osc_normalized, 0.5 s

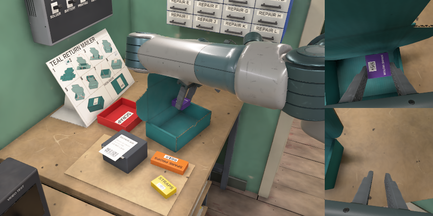R 625 -240 102, 42 7 -91, 16 -99 0, 30. L 640 -27 101, 27 5 -96, 14 -99 -1, 54. Base. Camera -111 738 794, 63 -54 -56, -65 -76 2

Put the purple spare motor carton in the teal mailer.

[0.000, 0.003, 0.001, 0.000, 0.000, 0.000, 0.54, -0.001, -0.003, -0.389, 0.000, 0.000, 0.000, 0.33, 0.000, 0.000, 0.000]
